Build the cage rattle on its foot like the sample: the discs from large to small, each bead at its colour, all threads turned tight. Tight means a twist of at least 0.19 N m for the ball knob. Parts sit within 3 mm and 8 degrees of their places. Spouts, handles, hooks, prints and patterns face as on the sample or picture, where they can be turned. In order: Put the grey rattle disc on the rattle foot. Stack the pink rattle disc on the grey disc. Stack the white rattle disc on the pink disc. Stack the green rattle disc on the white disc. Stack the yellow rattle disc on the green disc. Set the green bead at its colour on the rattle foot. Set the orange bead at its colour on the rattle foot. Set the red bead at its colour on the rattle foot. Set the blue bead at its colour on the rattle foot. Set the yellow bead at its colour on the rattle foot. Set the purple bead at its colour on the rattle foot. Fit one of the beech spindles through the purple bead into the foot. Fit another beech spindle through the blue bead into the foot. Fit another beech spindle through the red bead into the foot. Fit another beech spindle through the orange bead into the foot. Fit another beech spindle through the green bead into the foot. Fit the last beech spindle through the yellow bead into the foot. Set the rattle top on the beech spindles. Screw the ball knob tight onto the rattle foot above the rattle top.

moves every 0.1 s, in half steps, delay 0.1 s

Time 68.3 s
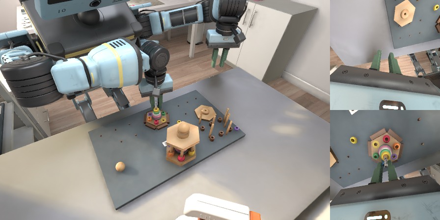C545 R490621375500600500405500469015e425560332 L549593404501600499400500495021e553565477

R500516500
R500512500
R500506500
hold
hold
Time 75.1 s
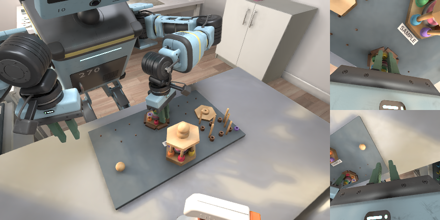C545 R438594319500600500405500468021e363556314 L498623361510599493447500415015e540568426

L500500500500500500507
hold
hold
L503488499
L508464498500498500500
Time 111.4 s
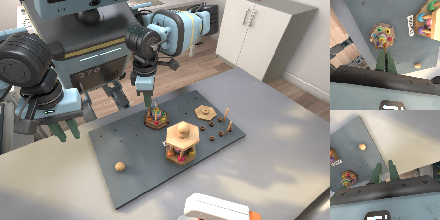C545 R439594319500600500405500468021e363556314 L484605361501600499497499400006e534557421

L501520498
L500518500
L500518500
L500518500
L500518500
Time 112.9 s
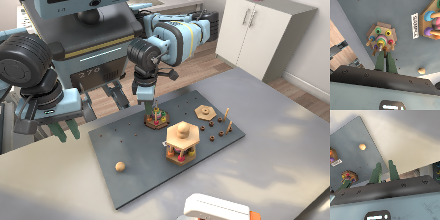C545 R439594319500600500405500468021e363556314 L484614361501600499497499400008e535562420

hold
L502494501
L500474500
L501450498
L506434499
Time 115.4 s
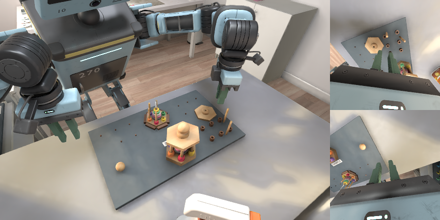C545 R439594319500600500405500468021e363556314 L546601362500600499497499400018e545562438

L551518501
L531512500
hold
L500500500
hold
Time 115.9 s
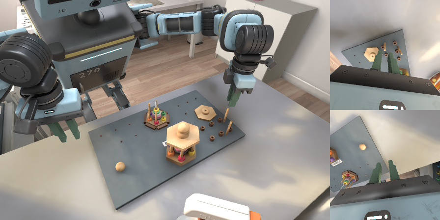C545 R439594319500600500405500468021e363556314 L554603362500600499496499400018e546564438

hold
hold
L500516500
L500532500
L500540500
L500538500e505510503
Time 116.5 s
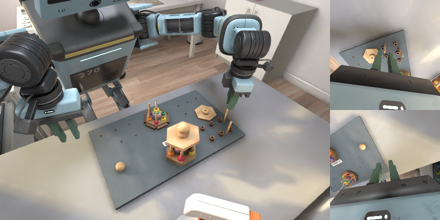C545 R439594319500600500405500468021e363556314 L554608362500600499496499400018e546566439

L500532500
L498522499
L500514500
L500504500
hold
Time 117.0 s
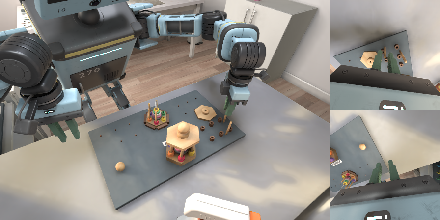C545 R439594319500600500405500468021e363556314 L554614362500600499497499400018e547568439

L500500500500500500482
hold
L500500500
hold
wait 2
L496476500
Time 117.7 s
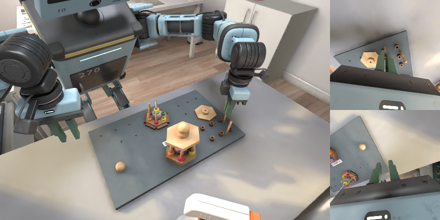C545 R439594319500600500405500468021e363556314 L554614362500600499497499400006e547568439

L486454500
L449458506
L414474510
L415488511e500488504
L433494510e499490502
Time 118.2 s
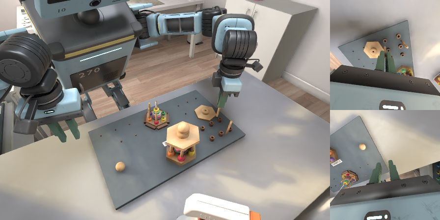C545 R439594319500600500405500468021e363556314 L546607363501600499496499400006e547565440

L444496507e498494499
L444498507e498496496
L442498506e495494492
L442496506e494490491
L444496507
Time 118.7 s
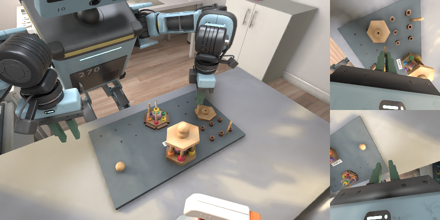C545 R439594319500600500405500468021e363556314 L526605366501600499497499400006e546563440

L444496507
L444498507
L443496504
L445496505
L444498507
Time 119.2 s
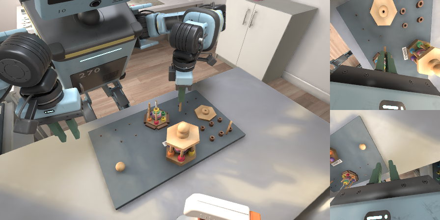C545 R439594319500600500405500468021e363556314 L512604367501600499497499400006e544561436

L442502506
L445506505
L466504505
L489502503
hold
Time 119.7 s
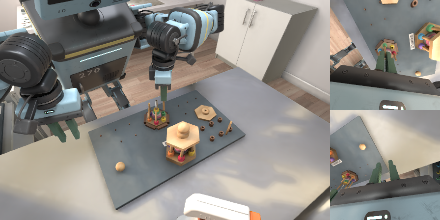C545 R438594319500600500405500468021e363556314 L497605369501600499497499400006e542560432

hold
L501508498
L501516498
L500518500
L500518500
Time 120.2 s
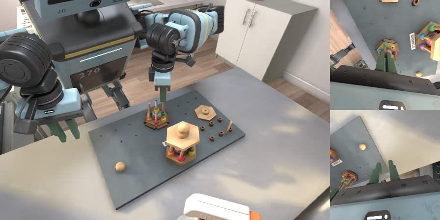C545 R439594319500600500405500468021e363556314 L497607369500600499496499400006e542561431

L500518500
L502518501
L502518501e502504501
L500518500e500500500
L500520500
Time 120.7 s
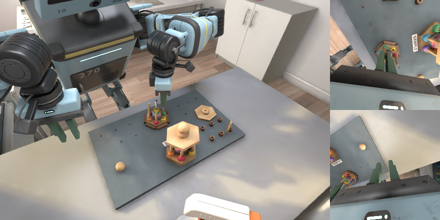C545 R439594319500600500405500468021e363556314 L497611369500600499497499400006e542563431

L500524500
L500520500
hold
hold
L500506500
L500500500502500501510
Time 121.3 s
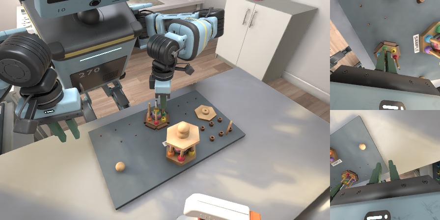C545 R438594319500600500405500468021e363556314 L497614369501600499497499400006e543564431

L500500500502500501508
hold
hold
L500496500
L503476499
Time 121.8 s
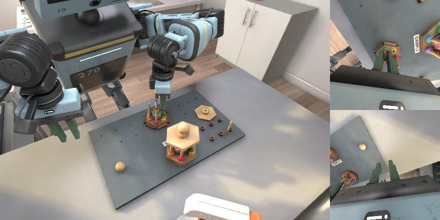C545 R439594319500600500405500468021e363556314 L497614369500600500497500400014e542564431

L509456496500502500500
L535454486500510500500
L563464475500518500500
L583478469500522500500
L593490464500524500504
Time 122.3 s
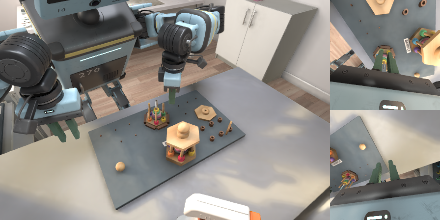C545 R439594319500600500405500468021e363556314 L507604365500600500487500401014e542561433

L596496463500526500500e502506501
L597496462498528499500e497502493
L597494462498526499500e492500486
L599494463499526497500e488500478
L596494463499526497500e482502468
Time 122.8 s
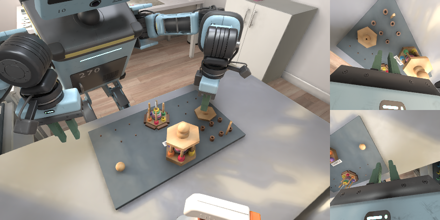C545 R439594319500600500405500468021e363556314 L531602356499600500466499406018e542562431

L591498465500526500500e476504459
L570506471500520500500e476502464
L548512480499514497500
L524508489
hold
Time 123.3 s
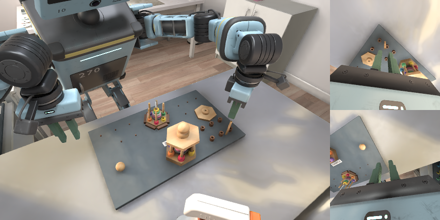C545 R439594319500600500405500468021e363556314 L553603348500600500447500415018e537563423

hold
L500500500
L500504500
L500516500
L500532500
